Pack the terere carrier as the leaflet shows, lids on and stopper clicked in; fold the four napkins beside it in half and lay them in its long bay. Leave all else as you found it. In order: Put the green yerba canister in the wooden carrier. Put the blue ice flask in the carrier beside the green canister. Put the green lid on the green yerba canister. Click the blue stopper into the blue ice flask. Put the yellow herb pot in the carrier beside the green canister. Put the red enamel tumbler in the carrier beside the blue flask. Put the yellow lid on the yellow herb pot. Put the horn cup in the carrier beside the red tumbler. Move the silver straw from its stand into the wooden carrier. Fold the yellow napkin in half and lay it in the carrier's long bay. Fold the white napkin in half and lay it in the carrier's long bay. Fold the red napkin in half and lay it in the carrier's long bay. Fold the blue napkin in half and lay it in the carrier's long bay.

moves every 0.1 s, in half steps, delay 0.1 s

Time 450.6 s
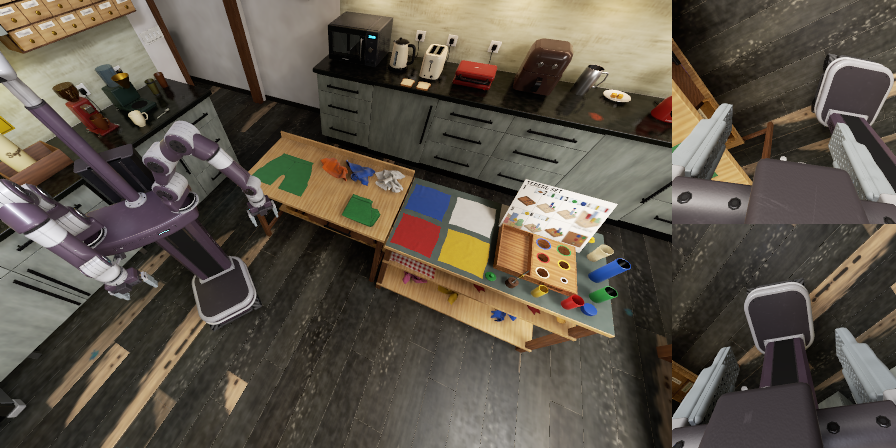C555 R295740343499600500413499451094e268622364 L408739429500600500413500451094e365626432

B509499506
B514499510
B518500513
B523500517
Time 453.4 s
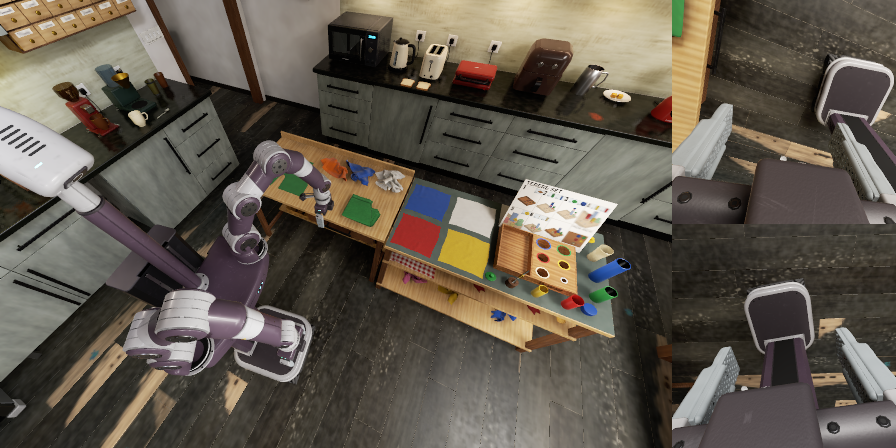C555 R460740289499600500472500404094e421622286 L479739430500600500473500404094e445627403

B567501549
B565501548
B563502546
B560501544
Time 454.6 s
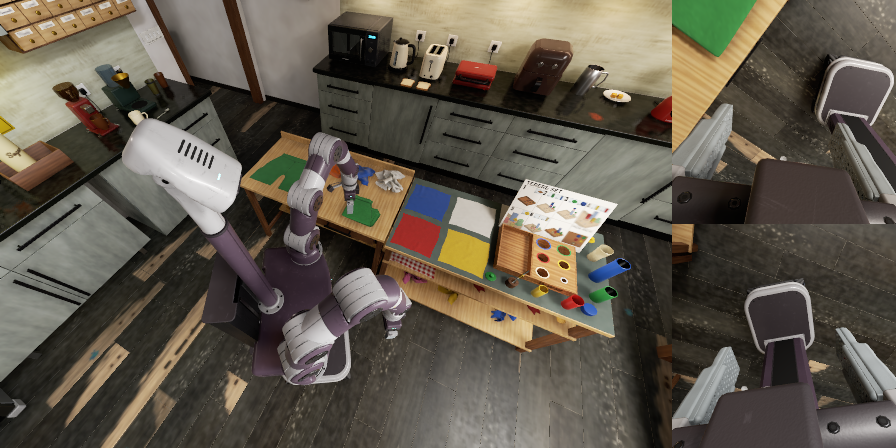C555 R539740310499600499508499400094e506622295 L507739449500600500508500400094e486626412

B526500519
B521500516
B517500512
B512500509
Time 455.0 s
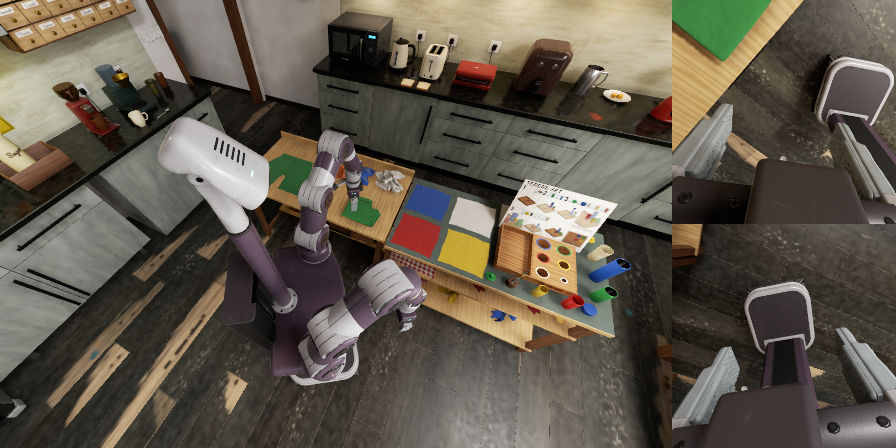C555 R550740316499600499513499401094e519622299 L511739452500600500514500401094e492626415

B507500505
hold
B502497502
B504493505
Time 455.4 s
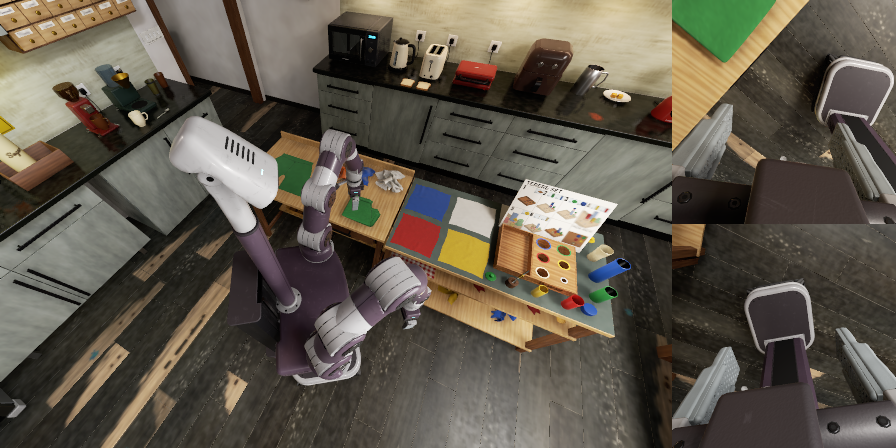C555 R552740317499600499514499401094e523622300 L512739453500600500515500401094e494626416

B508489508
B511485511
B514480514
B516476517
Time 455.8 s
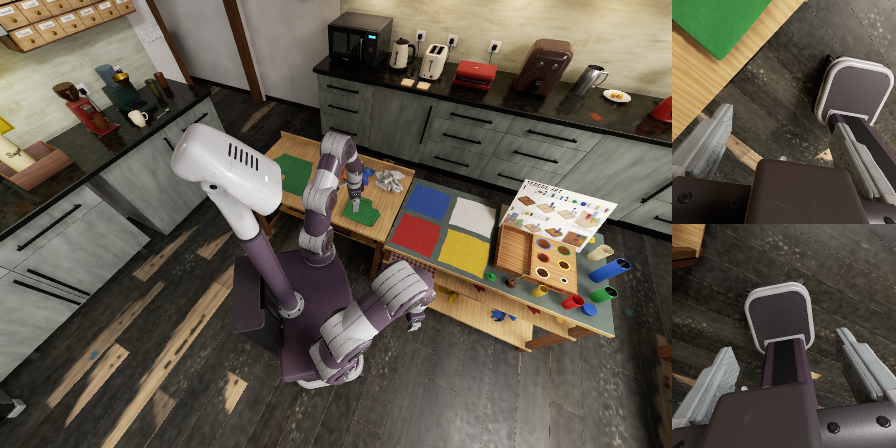C555 R556740315500600499517499401094e527622297 L512739450500600500518500402094e496626412

B519472520
B522469523
B525465525
B527461527
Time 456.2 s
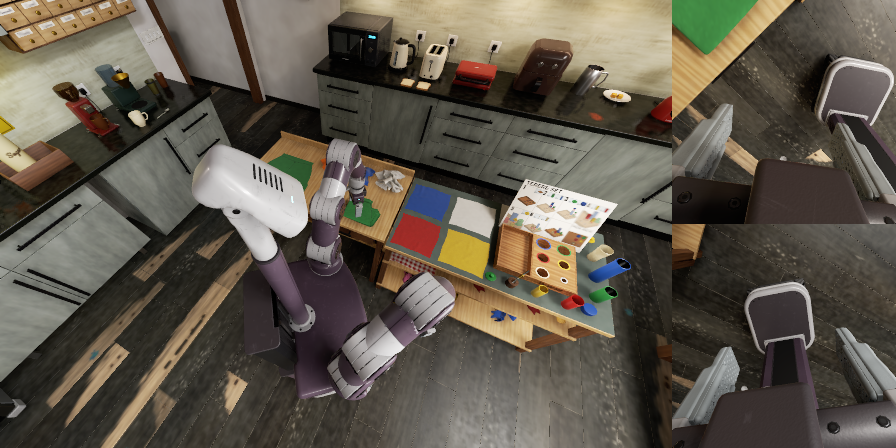C555 R567740310500600499523499403094e538622291 L515739442500600500524500403094e500626404

B530458530
B532455533
B535453535
B537450537
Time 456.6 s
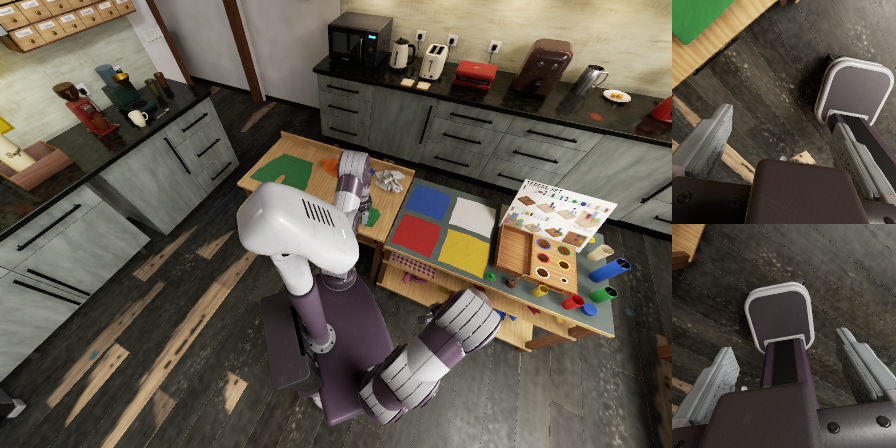C555 R584740303500600499532499405094e555622282 L520739430500600500532500405094e508626391

B538447538
B539445540
B541444541
B543442542
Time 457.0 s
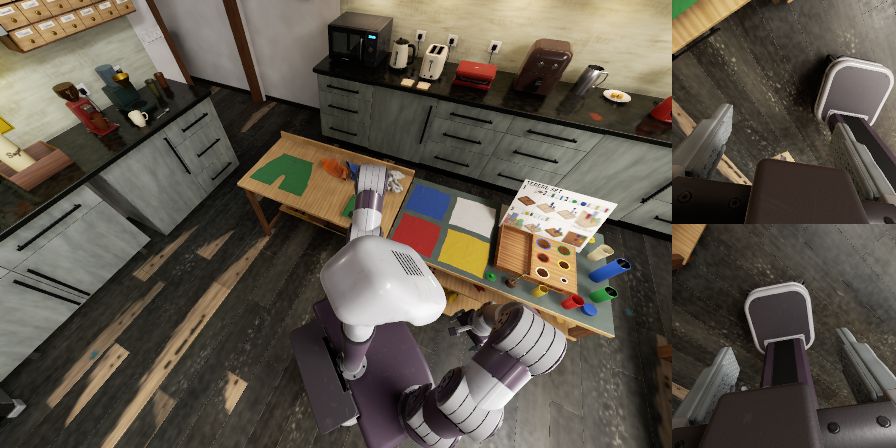C555 R605740297500600499543499410094e579622273 L527739416500600500543500410094e520626376

B544440543
B545440544
B545439545
B545438546
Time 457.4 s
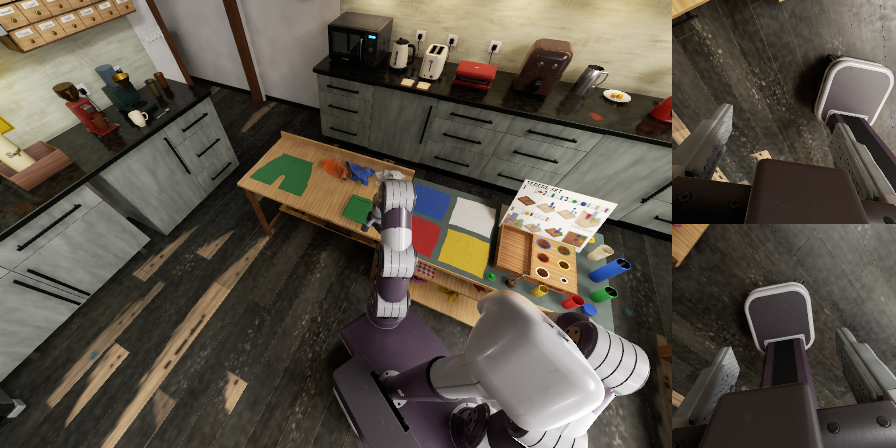C555 R630740294500600499554500416094e607622267 L537739401500600500554500416094e535626361

B545438546
B546439545
B545439544
B545439544
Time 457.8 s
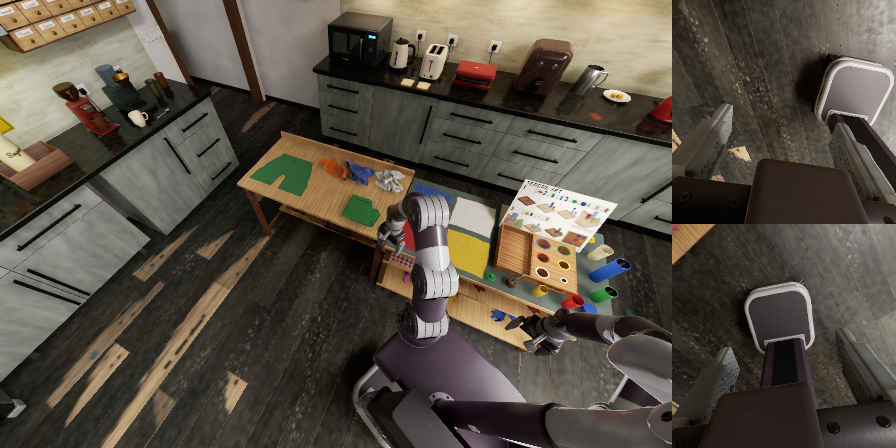C555 R656740293500600499565500424094e637622264 L550739387500600500565500424094e553627348

B544440544
B543442543
B541444541
B540445540
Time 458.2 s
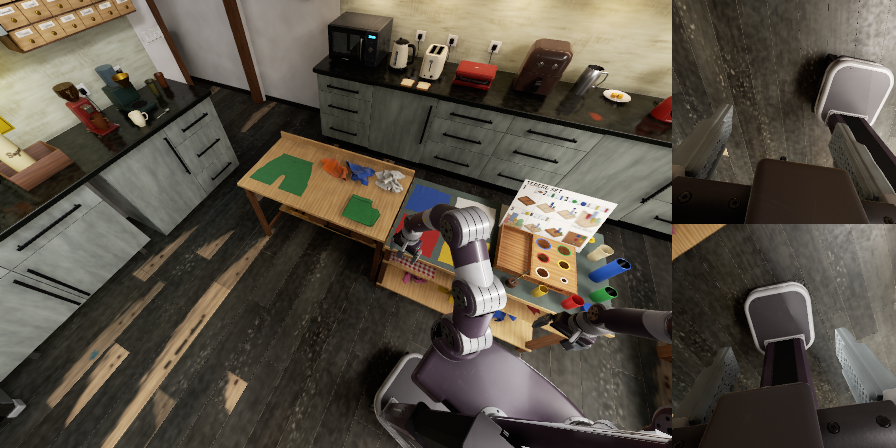C555 R681740297500600499574500433094e666622265 L564739376500600500574500433094e571627337

B539447539
B537449537
B535452535
B533455533
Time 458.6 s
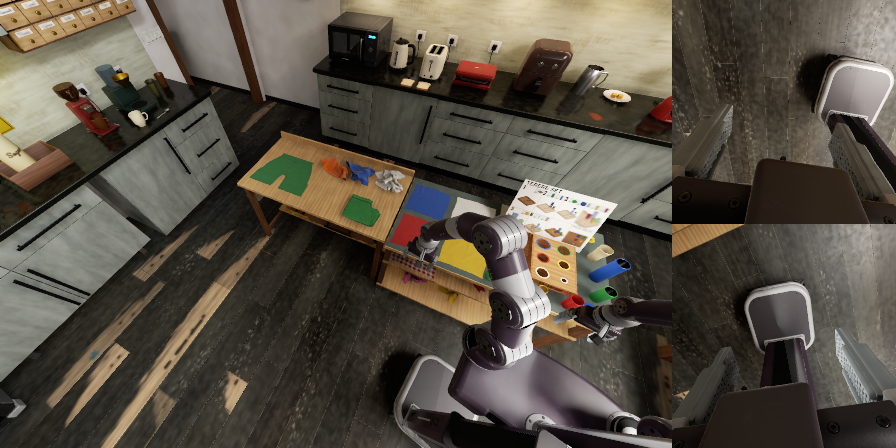C555 R703740302500600499581500442094e691622269 L577739368500600500581500442094e589627330

B530458530
B527461528
B525464526
B523468523
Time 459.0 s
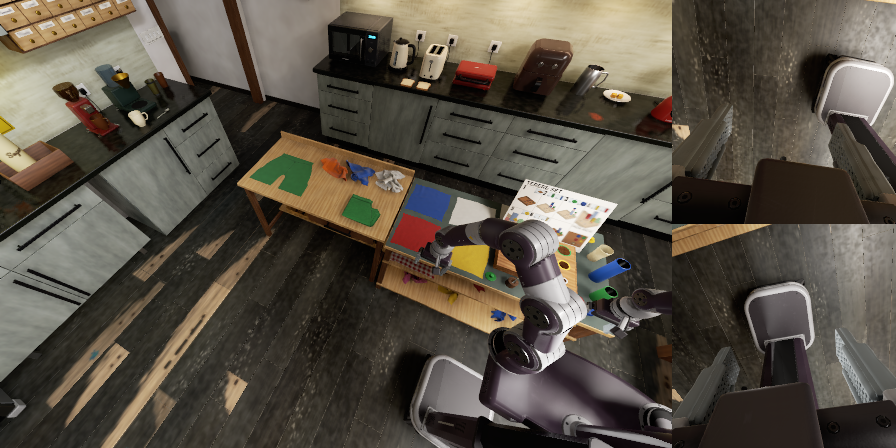C555 R719740308500600499586500449094e711622274 L587739362500600500586500449094e604626325

B520472520
B517476518
B514480515
B511484511
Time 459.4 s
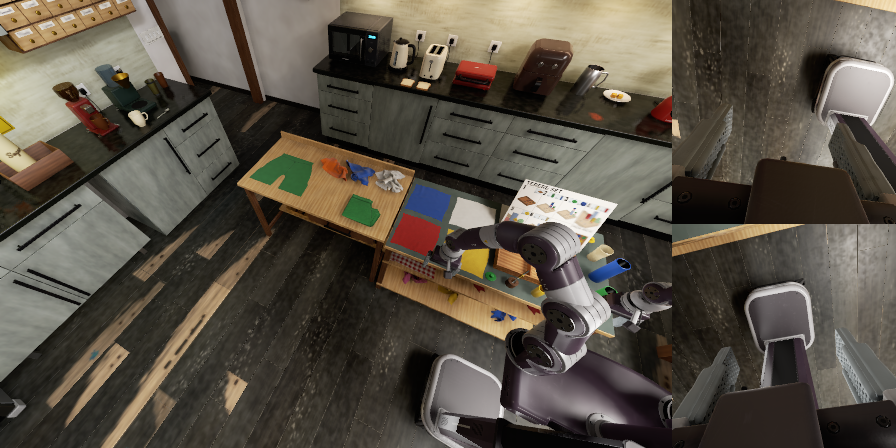C555 R729741313500600499589500454094e724622278 L595739359500600500589500454094e614626323

B508488508
B505492506
hold
hold
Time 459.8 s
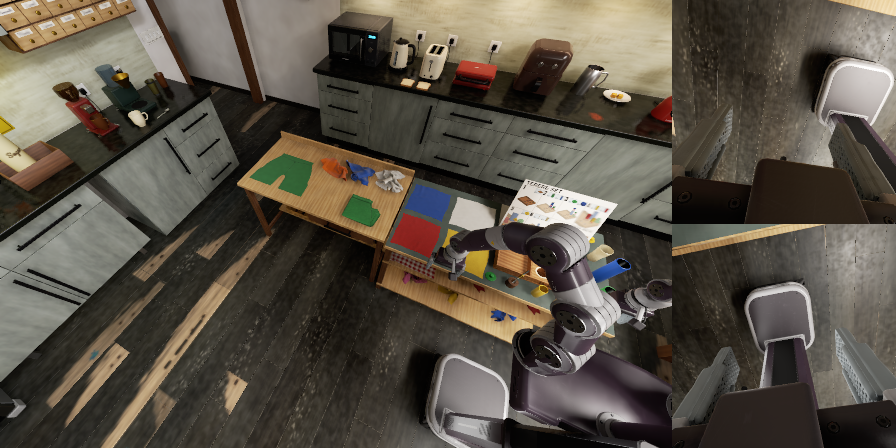C555 R733740314500600499590500456094e730622280 L598739358500600500590500456094e619626322

hold
hold
hold
hold
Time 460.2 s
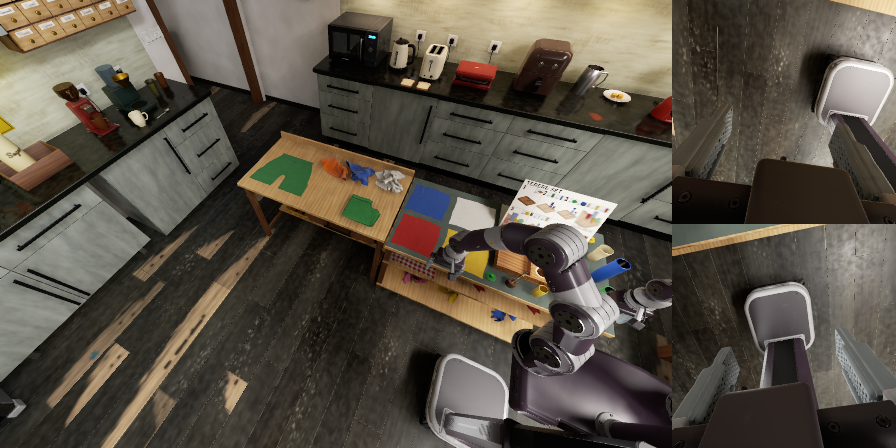C555 R732740314500600499590499456094e730622280 L597739358500600500590500456094e619627322

hold
hold
hold
R506500513504500498500
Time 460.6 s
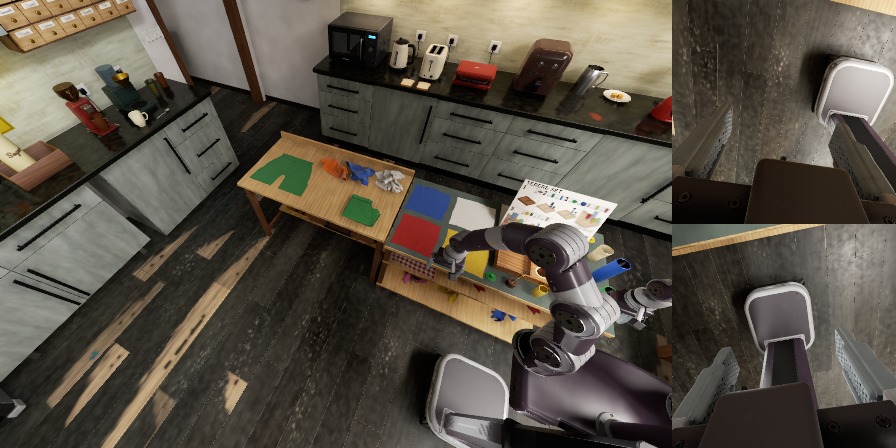C555 R733740314500600499590499456094e730622280 L597739358500600500590500456094e619627322

R515504531507498496500
R525508550513498496500
R529508564517498494500
R530508570519498493500
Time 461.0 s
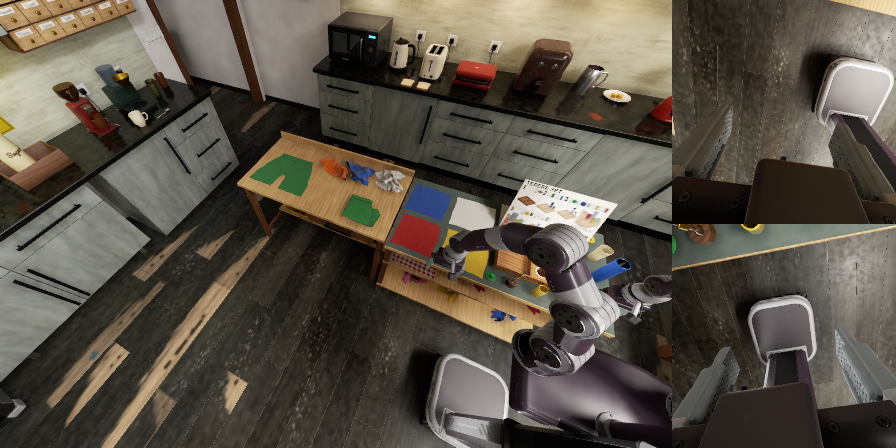C555 R736742322503600506590500457094e731624283 L597739358500600500590500456094e619626322

R531508572519496493500
R531508572521496492500
R531508572520496490500
R531508572518498491500
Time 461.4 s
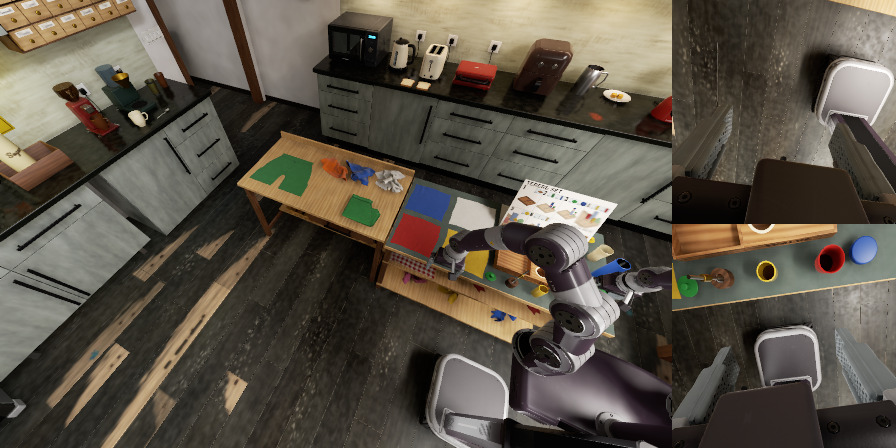C555 R742744338508598519591501459094e733629289 L597739358500600500590500456094e619627322

R532506574519498493500
R533506573521496492500
R533506573521496492500
R531506572521498492500
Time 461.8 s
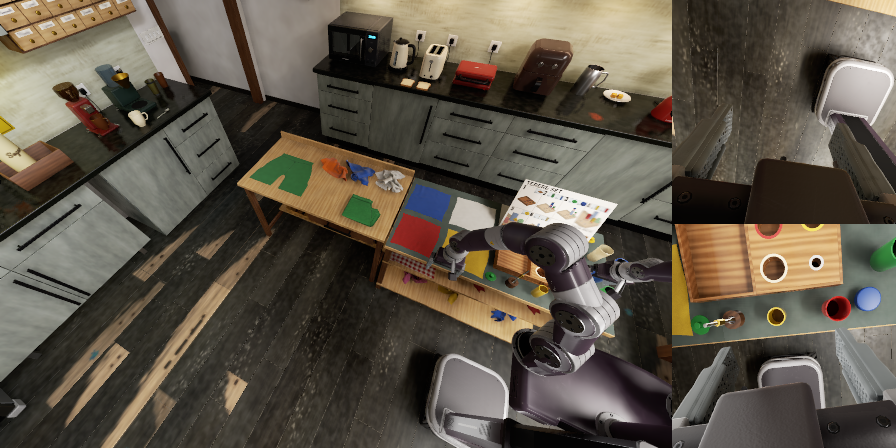C555 R749746354512594531592501462094e735635294 L597739358500600500590500456094e619626322

R531506572521498492500
R532504574521496492500
R531504572521496492500
R531504572521498492500
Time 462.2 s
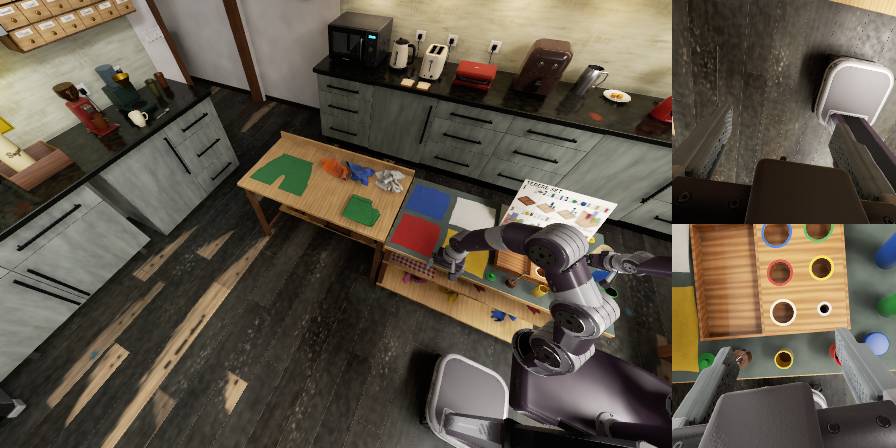C555 R755748370516589544593501464094e737643299 L597739358500600500590500456094e619626322

R531504572519498493500
R532502574519496493500
R531502572521496492500
R525502557516498492500
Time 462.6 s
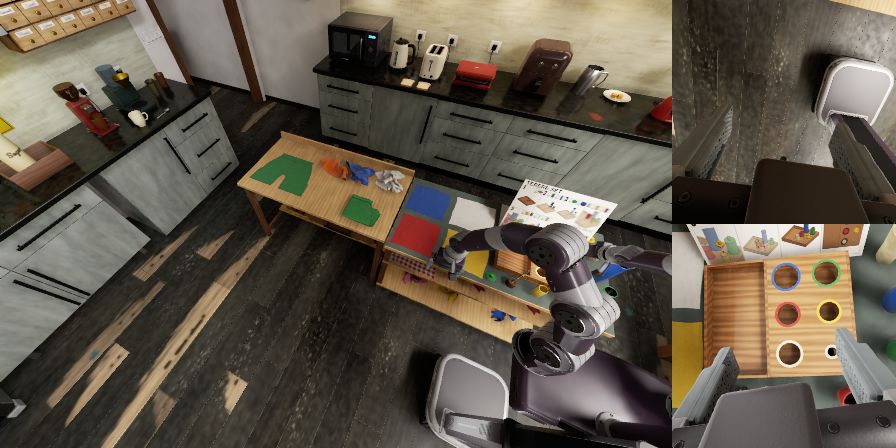C555 R761750385519581555594501466094e740654303 L597739358500600500590500456094e619626322

R518500540513498494500
R511496522
hold
hold
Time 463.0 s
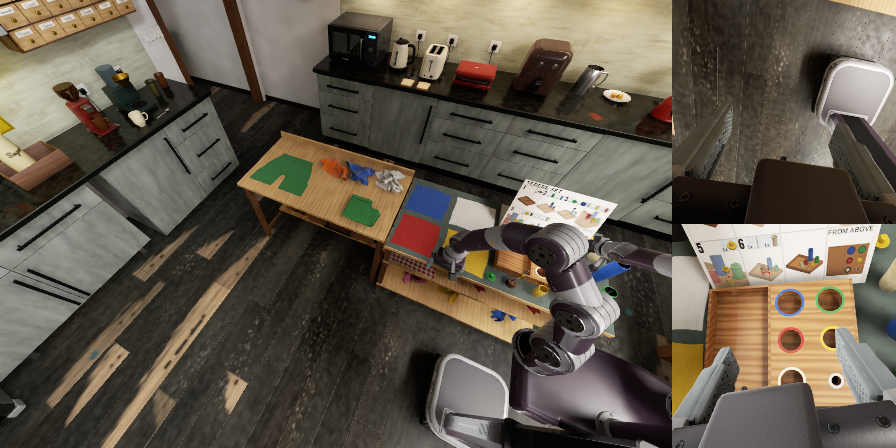C555 R764751393521577560594500467094e741662305 L597739358500600500590500456094e619626322

hold
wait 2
R500498496
hold
hold
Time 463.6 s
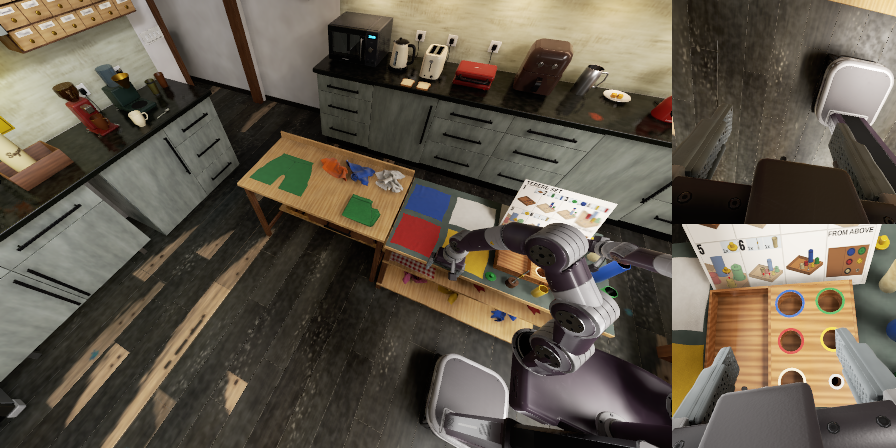C555 R764751393521577561594500467094e741663305 L597739358500600500590500456094e619626322

hold
R503498496
R505498496 B500500501
R505498493500502500500 B500499503
R506498490 B501498505
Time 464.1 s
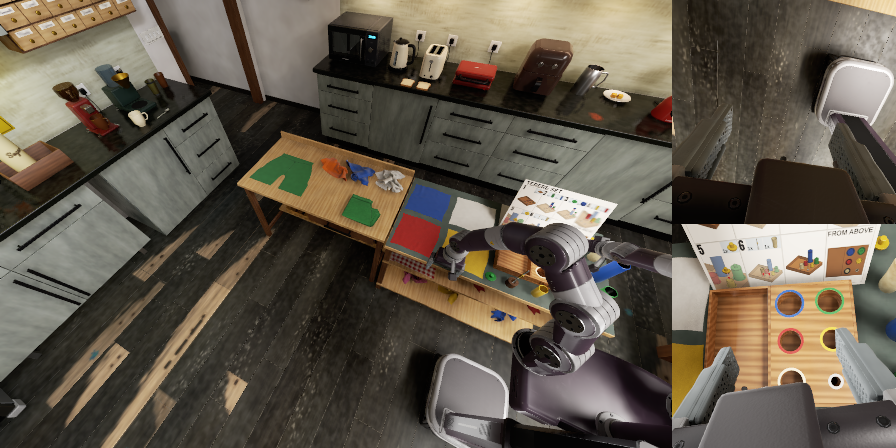C555 R765751393521577561594500467094e741662304 L597739358500600500590500456094e619626322

R510498488500504500500 B501497507
R514498489 B501497509
R517498485500504500500 B501497511
R518498481500506500500 B501496513
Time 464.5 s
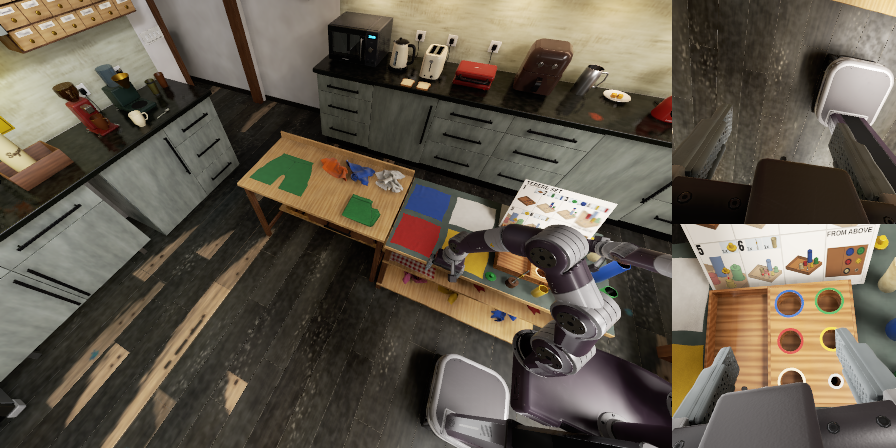C555 R765750393521577561594500467094e741663304 L596739356500600500591500458094e618626321

R520498480500506500500 B502495514
R523498479500506500500 B502494516
R527498477500508500500 B502494518
R527498476500508500500 B502494519
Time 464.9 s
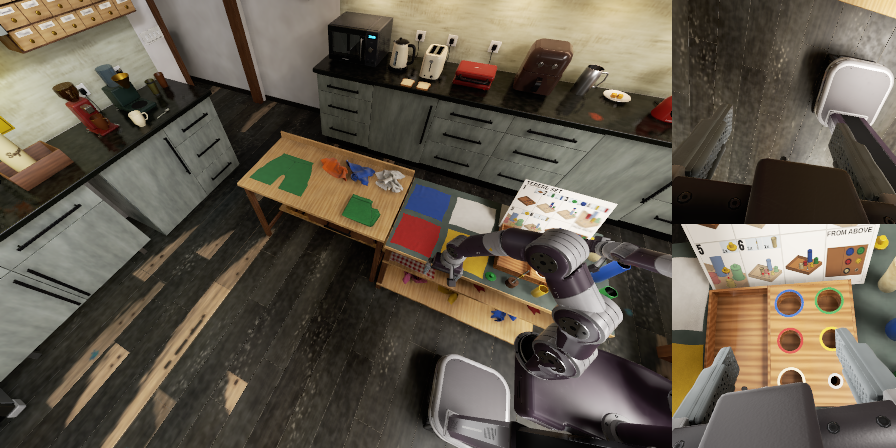C555 R765750393521577561594500467094e742663304 L594739352500600500593500462094e617626318

R526496474502508499500 B502493520
R528498472500508500500 B502493522
R532500471500510500500 B503493523
R533500472500510500500 B503492523
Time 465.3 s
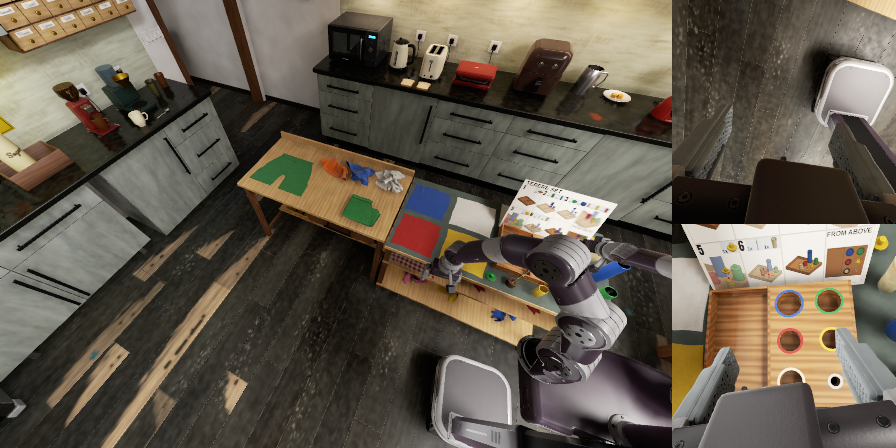C555 R764750392521576561594500467094e743663303 L590739346500600500595500468094e616626313

R533498472500510500500 B503492524
R535498470500510500500 B503492524
R534500467500510500500 B503492524
R533500468500510500500 B503491525
